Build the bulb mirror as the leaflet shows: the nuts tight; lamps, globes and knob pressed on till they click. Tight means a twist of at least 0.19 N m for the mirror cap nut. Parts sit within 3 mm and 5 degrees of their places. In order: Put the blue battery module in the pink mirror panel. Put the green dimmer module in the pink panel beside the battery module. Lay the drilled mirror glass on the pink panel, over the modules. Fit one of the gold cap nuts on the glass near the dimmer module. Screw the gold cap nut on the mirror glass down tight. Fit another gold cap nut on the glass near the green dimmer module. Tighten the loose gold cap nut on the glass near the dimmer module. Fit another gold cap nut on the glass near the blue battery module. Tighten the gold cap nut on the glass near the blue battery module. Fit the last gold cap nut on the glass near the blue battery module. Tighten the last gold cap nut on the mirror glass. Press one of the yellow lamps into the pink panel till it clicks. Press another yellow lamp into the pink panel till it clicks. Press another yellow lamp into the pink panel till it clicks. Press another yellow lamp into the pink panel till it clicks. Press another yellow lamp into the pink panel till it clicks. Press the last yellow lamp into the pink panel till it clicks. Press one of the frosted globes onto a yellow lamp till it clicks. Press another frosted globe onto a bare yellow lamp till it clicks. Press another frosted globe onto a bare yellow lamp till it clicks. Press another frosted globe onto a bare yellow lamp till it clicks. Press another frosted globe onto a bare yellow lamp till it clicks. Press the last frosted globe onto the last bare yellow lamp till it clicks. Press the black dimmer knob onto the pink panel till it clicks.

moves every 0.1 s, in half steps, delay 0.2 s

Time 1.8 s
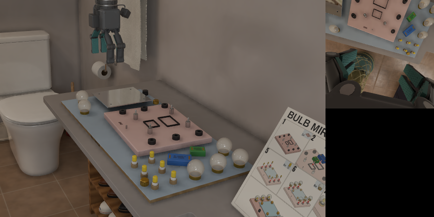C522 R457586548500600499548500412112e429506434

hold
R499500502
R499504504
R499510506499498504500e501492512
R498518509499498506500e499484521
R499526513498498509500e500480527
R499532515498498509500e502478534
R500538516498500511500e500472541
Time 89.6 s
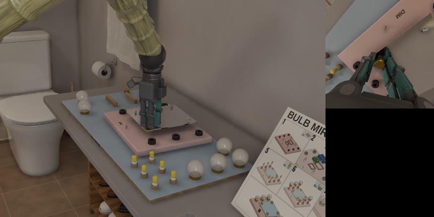C522 R490646570500600499528501596032e457515481

Re506512490
R498500500
hold
R498500500500500500482
hold
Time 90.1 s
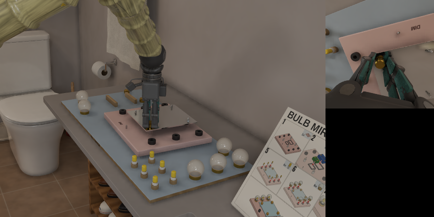C522 R490646570500600499507501600032e459518478

hold
hold
R500498500500522500500
R501498498500566500491
R502500500500600500500
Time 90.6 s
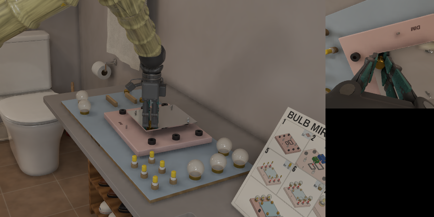C522 R490646570500600499509501600021e459518478

R500500500500612500500e478454546
R500500500500614498500
R500500500498614499500e471450560
R500500502498614499500
R500500502500614500500
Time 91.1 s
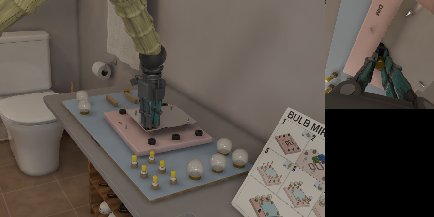C522 R490646570499600500590501544020e452505491

R500500502500612500500
R500500502498614499500e465460578
R500500502498612499500
R500500502498612500500
R500500502498614500500
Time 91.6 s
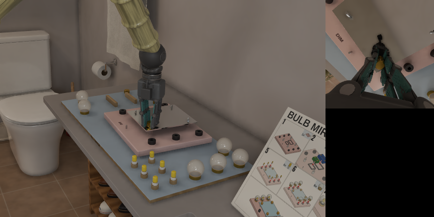C522 R490646570500600500583500444020e444495510

R500500502498612499500
R500500502498612499500
R499500502498612499500
R499502502498612499500
R499502502498614500500e463496579
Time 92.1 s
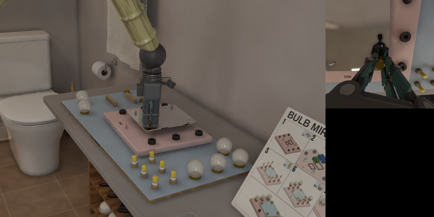C522 R490646570499600500493500400020e434489531

R499502502498612500500
R499502502498612500500
R499502502498612500500
R499502502498612500500
R499502502498610500500e462518581
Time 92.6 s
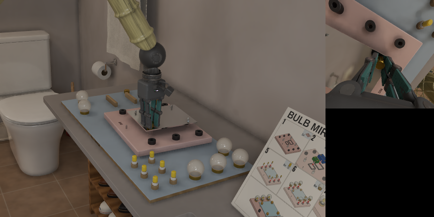C522 R490645570500600500410500457020e424489551

R499502502498612500500
R499502502498612500500
R499502502498612500500e462532581
R499504502498612500500
R499504502498612500500
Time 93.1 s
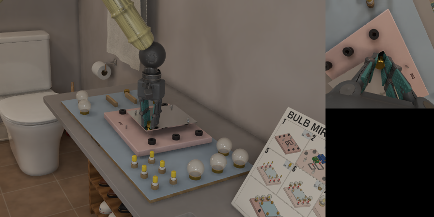C522 R490645570500600500417500557020e413494571

R499504502498612500500
R498504500498612500500
R498504500498592500500
R499504502498548500500
hold
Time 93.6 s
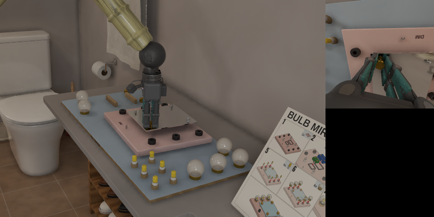C522 R490645570500600500501500600020e404505590

hold
R499504502500498500511
hold
hold
hold
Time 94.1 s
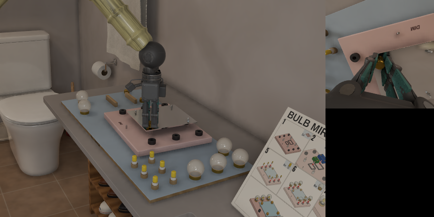C522 R490645570500600500508500600025e404506591

R499498496498494500500
R499498496498458500500
R500500498500416502500
R500500500500392502500
R500500500500388500500
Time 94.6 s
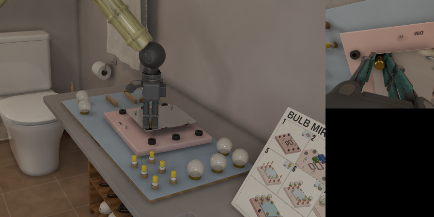C522 R490646570500600499477501597032e406503586

R499498502502386500500
R499496502502386501500
R500498500500386500500e540466418
R500498500500388500500
R498498500500390500500
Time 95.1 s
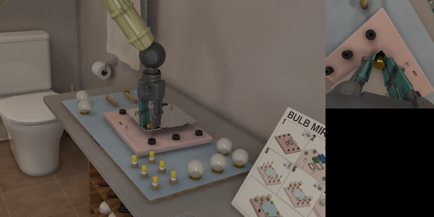C522 R490646570500600499404500528032e416493566

R500498500500388500500
R500500500500388502500
R500500498500390502500
R500498498500388500500
R500498500500388500500e537498421
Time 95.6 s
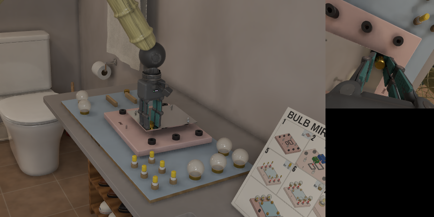C522 R490646570500600499421499439032e424489551

R499498502500388500500
R500500502500390500500
R500498500500388500500
R500498500500388502500
R500500498500388502500e541522414
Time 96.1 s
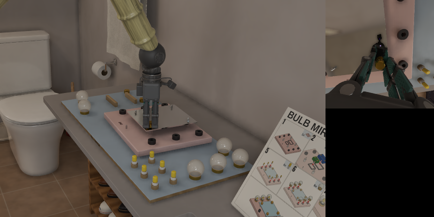C522 R490646570500600499523499403032e436490527

R500500498500388500500
R500500500500388500500
R499498502500388500500e538536419
R500500500500390500500
R500500498500388500500
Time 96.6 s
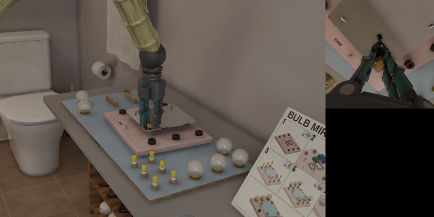C522 R490646570500600499596500472032e446497505

R500500500500388500500
R500498500500388500500e533548430
R500498500500388500500
R500500500500388502500
R498502500500388502500e525550449
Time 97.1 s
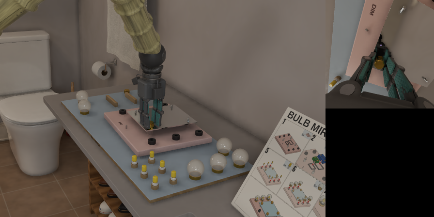C522 R490645570500600499573501569032e454509487

R498500500500392500500
R498498500500430500500
R498498500500472500500e505514486
hold
hold
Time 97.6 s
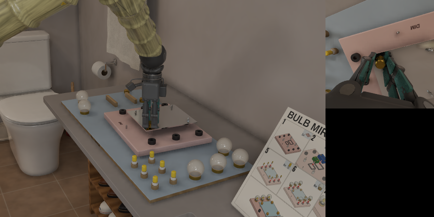C522 R490646570500600499507501600032e459517478

hold
hold
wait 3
R498498500500500500482
hold
R498500500
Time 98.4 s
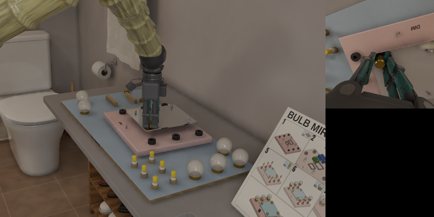C522 R490646570500600499508501600031e459518478

hold
R500500498500520500500
R500500498500564500500
R500500498500598500490e482462537
R498500500500610498500
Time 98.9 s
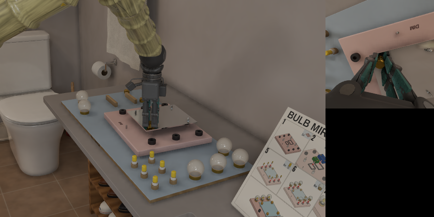C522 R490646570500600499519501598021e458515480

R498500500498612499500e476454553
R498500500498612500500
R498500500500610500500
R499500502498612500500
R499500502498610500500
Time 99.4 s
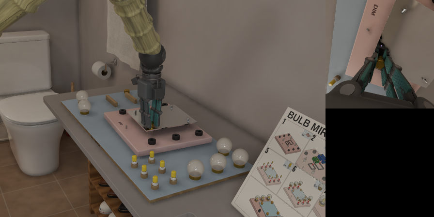C522 R490646570500600500593500535021e451503494

R499500502498612500500e467460576
R499502502498610500500
R499502502498610500500
R499502502498610499500
R499502502498612499500e462476581
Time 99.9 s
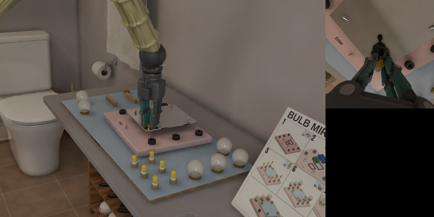C522 R490645570499600500585500447021e444495509

R499502502498610499500
R499502502500610500500
R499502502498612500500
R499502502498610500500
R499502502498610500500
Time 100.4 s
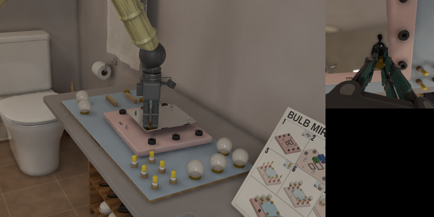C522 R490645570500600500487500401021e432489533

R499502502498610500500
R499502502498612500500e463506579
R499502502498610500500
R499504502498610500500
R499504502498610500500
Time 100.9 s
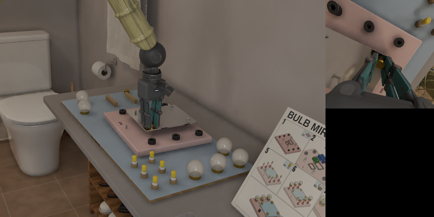C522 R490645570500600500408500460020e423489553

R497504503498610500500e462524581
R497504503498610500500
R496504501498598500500
R497504503498574500500
R497504503498550500500
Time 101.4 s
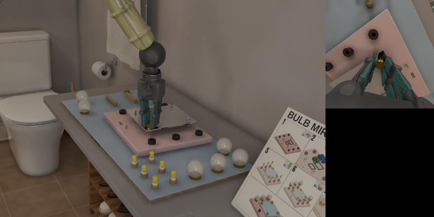C522 R490645570500600500413500549020e414493569

R496504501500536500500
R496504501500524500500
hold
hold
R497504503500518502500
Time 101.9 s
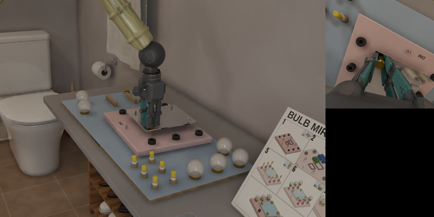C522 R490645570501600499444501583021e409498579

R498504500500532502500
R498504500500534502500
R498504500498526500500
hold
R498504500500506500500
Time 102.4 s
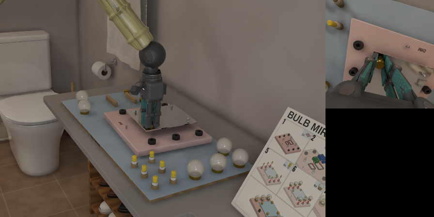C522 R490645570500600499461501592021e408500583

hold
hold
R498504500500516502500
R498504500500530502500
R498504500500534500500
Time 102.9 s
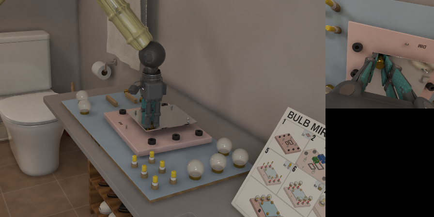C522 R490645570500600499466501594021e407501584

R498504500500528500500
R498504500500518500500
hold
hold
R497504503499512502500
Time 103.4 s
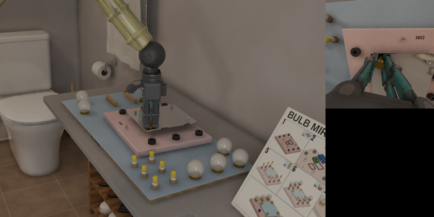C522 R490645570501600499486501599021e405503587

R496504501499522502500
R496504501500524500500
R496504501500522500500
R498504500500516502500
hold
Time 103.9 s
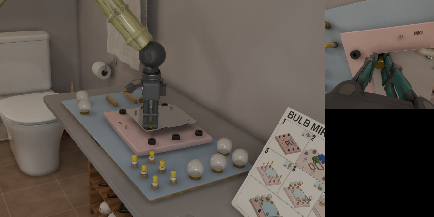C522 R490645570501600499499501600021e404505590

hold
hold
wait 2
R498504500500504500513
hold
hold
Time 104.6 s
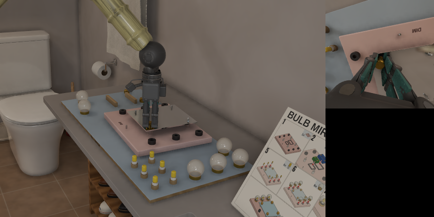C522 R490645570500600499502501600021e404505590

R498500499
R498488499500496500500
R498474500500486500500
R498464500500462500500
R500464500500428502500
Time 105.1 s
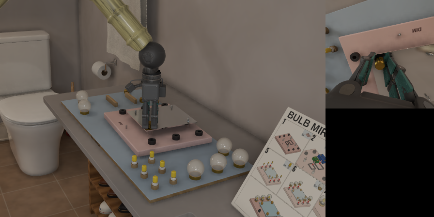C522 R490645570500600499503501600034e404505590

R500464500500404502500
R500468500500396500500
R500466500500394500500
R498464500500394500500
R500466500500398500500e517452418
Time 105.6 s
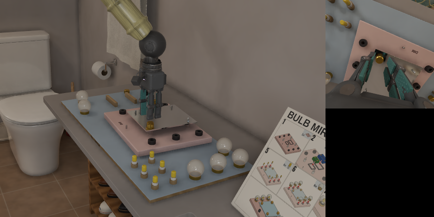C522 R490635570500600499432501574034e405491574

R500468500500402502500
R500472502500418502500
R500480500500442500500
R500488502500466500500
R500496498
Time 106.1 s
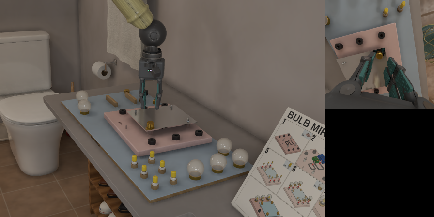C522 R490627570500600499400500502034e408482558

hold
R500500500
hold
hold
R499500502
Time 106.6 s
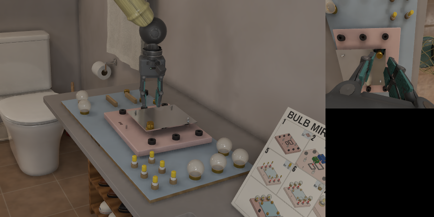C522 R490626570500600499401500487034e409480554

R499500504500496500500
R496500509500490500500
R495504514499482502500
R493506522499472502500
R493508530500464502500
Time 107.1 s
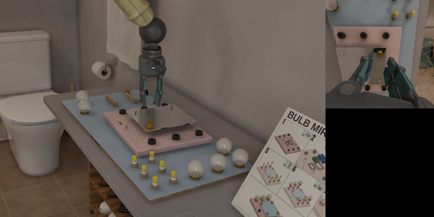C522 R490626572499600499402499480034e410481554

R490508537501454504500
R487508542499446504500e512508499
R485510549499438504500e511510504
R484510555501434504500e514510499
R483508558503428505500e519510493
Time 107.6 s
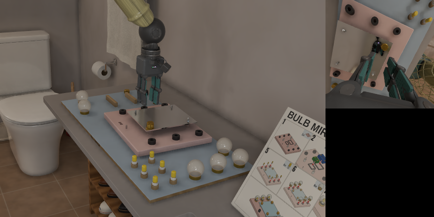C522 R487629582497600497421495439034e413482554

R481506560503424505500
R482504564503422503500
R483502566505420503500
R483498566505418503500e521510493
R484496561504420501500e516510498
